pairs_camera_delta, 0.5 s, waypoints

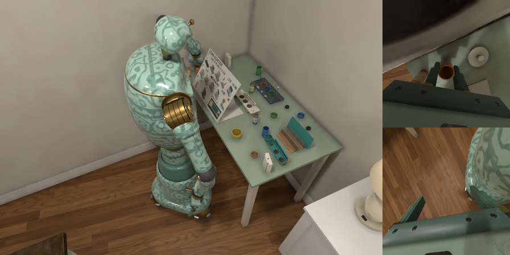R -6 476 1493, -31 70 64, 3 -67 74, 110. L 49 -453 1864, 11 51 85, 96 15 -22, 32. Base. Camera 1956, -8 -64 -77

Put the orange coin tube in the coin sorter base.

R: position x=+0 y=+0 z=+0 | L: position x=+2 y=-37 z=-41 rotation rx=-0.1 ry=-1.5 rz=-2.4 grip=-10 | base forward=+0 left=+0 turn_left=+0.0
